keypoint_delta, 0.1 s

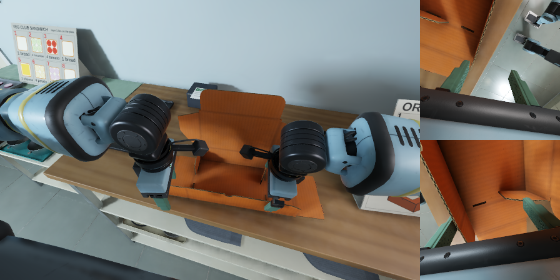R 162 426 250, 2 97 22, 18 -22 96, 110. L -99 381 212, 1 100 3, -3 3 -100, 69. Base. Camera 490, 0 71 70, 100 0 0

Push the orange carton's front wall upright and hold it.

R503516508501494483502511486 L492523479477496493504503491 B500500500
